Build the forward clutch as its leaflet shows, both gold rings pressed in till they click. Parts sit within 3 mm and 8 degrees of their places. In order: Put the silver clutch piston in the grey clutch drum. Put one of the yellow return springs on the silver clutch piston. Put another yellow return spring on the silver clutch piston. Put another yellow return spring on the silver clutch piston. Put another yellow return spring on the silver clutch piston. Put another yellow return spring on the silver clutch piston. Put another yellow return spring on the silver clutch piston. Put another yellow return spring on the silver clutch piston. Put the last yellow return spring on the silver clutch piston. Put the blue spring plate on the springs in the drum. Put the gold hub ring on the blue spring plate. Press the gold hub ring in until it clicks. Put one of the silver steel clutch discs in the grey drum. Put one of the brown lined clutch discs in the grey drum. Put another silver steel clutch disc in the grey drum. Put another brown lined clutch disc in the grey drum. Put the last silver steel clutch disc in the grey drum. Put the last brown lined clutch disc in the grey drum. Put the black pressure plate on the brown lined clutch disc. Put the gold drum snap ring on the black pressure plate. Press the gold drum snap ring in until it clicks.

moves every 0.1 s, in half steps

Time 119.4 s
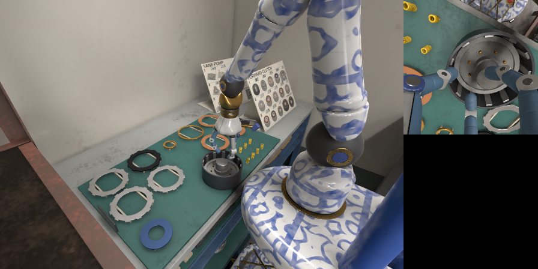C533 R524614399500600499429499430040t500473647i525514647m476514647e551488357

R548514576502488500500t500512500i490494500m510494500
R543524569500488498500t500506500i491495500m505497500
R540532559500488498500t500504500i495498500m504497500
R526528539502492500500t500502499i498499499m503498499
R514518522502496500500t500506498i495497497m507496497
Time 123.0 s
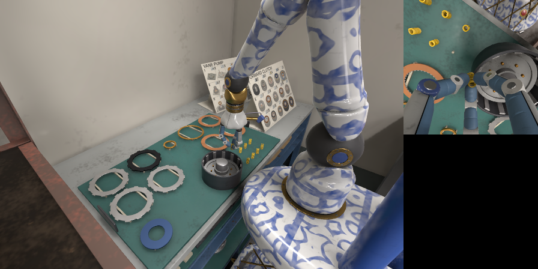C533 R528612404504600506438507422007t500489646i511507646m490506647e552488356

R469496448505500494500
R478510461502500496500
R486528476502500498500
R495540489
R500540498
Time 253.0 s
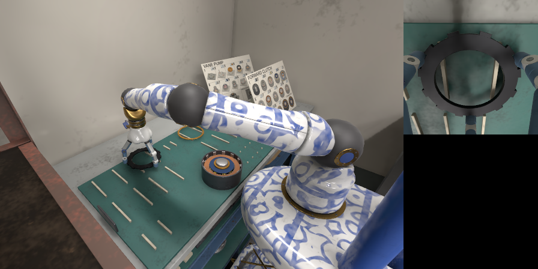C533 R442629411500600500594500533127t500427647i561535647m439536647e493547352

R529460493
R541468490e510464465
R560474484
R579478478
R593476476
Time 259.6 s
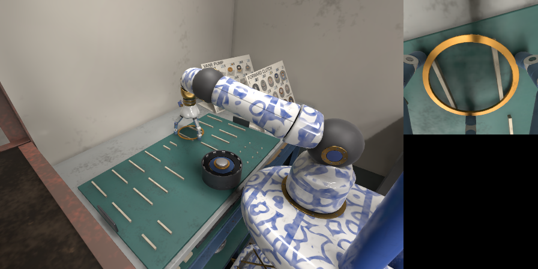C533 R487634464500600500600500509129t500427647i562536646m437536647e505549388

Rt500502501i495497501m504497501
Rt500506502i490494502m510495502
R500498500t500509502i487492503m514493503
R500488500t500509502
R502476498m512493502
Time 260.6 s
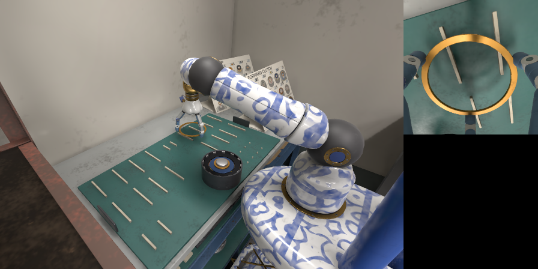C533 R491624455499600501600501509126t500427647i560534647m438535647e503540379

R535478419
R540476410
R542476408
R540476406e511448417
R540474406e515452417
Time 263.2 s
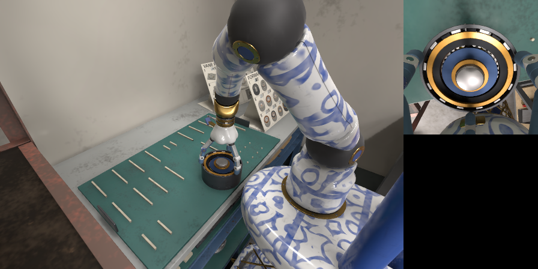C533 R519618390500600500600500508134t500423647i564536647m435537647e521507325

R498492500m499501500
Ri501501500
hold
Rm500501500
Rt500503500i498499500m502500500
Rt500509500i493497500m507497500
Rt500511499i490495499m509495499
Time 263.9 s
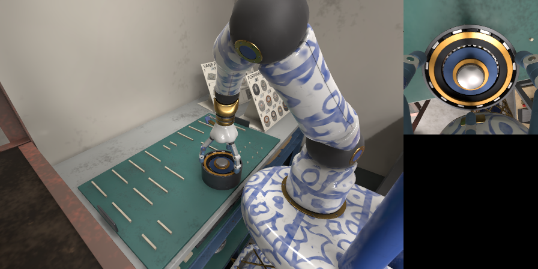C533 R518617390500600500600500508126t500429647i561536647m438536647e521506324

Rt500509499i491495499m509495499
Rt500506500i497498500m503498500
Rt500504500i497498500m504498500
Rt500497501i494497501m505497501
Rt500496500i498499500m501499500
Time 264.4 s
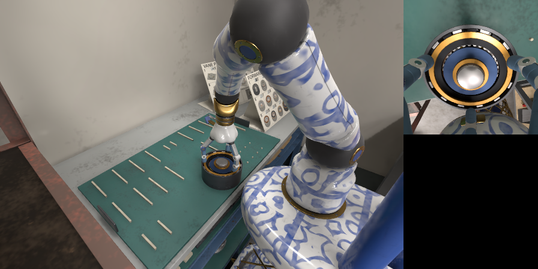C533 R518617390500600500600500508109t500435647i552531647m447531647e521506324

Rt500502500m501499500
Rt500504500i497498500m503498500
Rt500503500i501500500m500500499
Rt500502500i498499500m502499500
R500502500i502501500m498501500
R500508500
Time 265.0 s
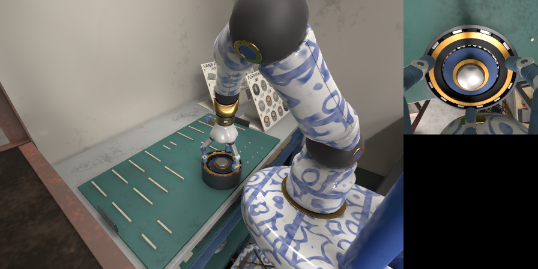C533 R518617390500600500600500508106t500439647i552530647m448530647e521506324

R502514498
R500518498
R500518500
R500518500
R500524500
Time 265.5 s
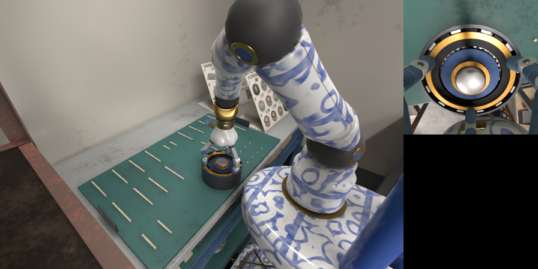C533 R519620390500600501600500508107t500439647i553531646m446531646e520507325

R500530500m501500500
R500534500m501500501
R500534500
hold
Rt500501500i501500502
hold
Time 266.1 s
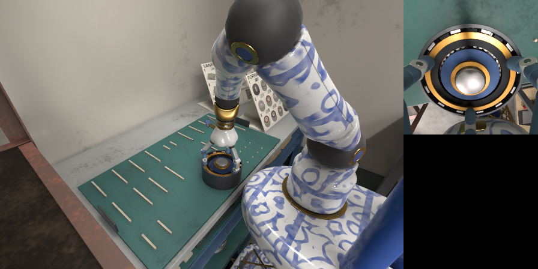C533 R519620390499600501600500508108t500438646i553531645m446530645e519507326

Rt500500501i502501502m501502502
R500524500t500495501i507504503m496505503
R500514500t500494501i508504503m495505503
R500494500t500494500i509505502m494506502
R500476500t500494499i511506500m493506500e513490493
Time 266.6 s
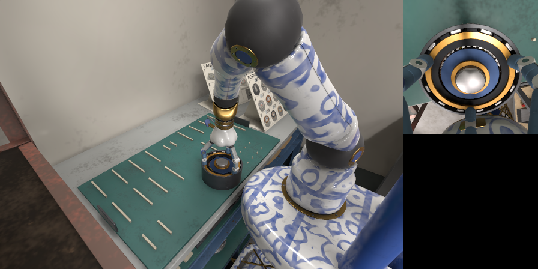C533 R519619390501600501600499508112t500435647i556532648m446531649e520507324

R500468500t500494499i507504499m492506499
R500474498t500498499i503502498m495503498
R500488500t500501500i498499499m500499499
Rt500502500i497498499m502498499
Ri497499500
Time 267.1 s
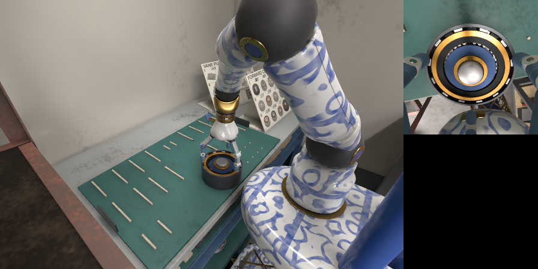C533 R519614390500600500600500508121t500432646i559534647m441535647e523506323

R500500500m501499500
R500498500t500496501i503502500m497501500
R500486500t500490501i509505500m492504500
R500470500t500487500i512506500m488506500
R500442500m491505500
R500418500i504502500
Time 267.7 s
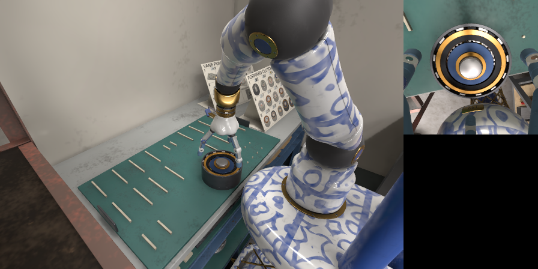C533 R519607390499600500600501508142t500419647i571540647m429541647e526504319

R500408500
R500412500
R500434500
R500460500
R500480500
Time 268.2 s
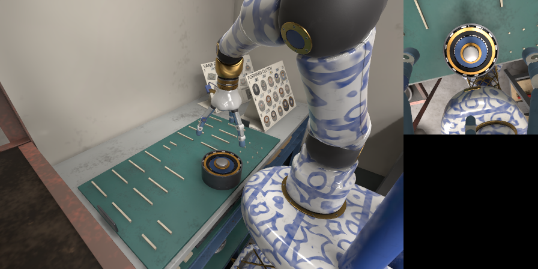C533 R519587390499600501600501508142t500418646i571541647m429541647e533502313

hold
hold
hold
hold
hold
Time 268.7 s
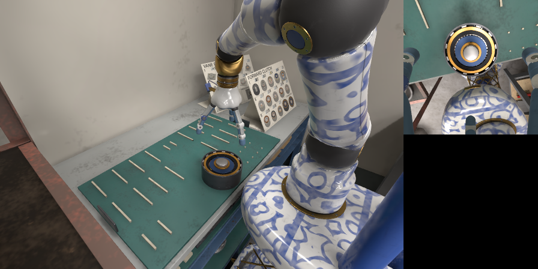C533 R519587390500600500600500508142t500418646i571541647m429541647e533502313

hold
hold
hold
hold
hold
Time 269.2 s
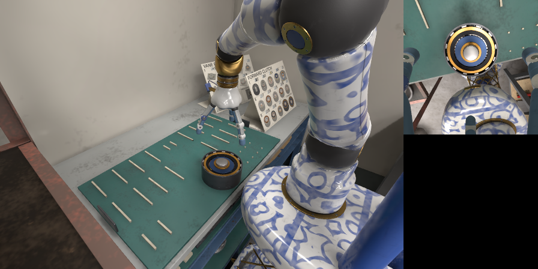C533 R519587390500600500600500508142t500418646i571541647m429541647e533502313

done
